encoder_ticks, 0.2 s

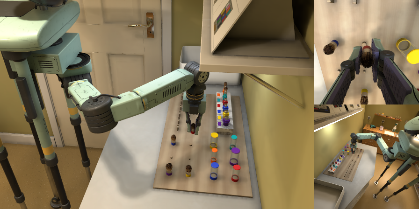R joints 61 102 -83 106 -76 94 -46, 701 -60 91, 0 0 -100, 100 2 0, 15. Torso joints 588. Base. Camera 735 -1012 868, -15 81 -57, 99 16 -3
2746,3208,1108,3249,1180,3115,1527,15,588,0,0,2048

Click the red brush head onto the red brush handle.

2668,3235,1118,3188,1204,3135,1550,8,588,0,0,2048
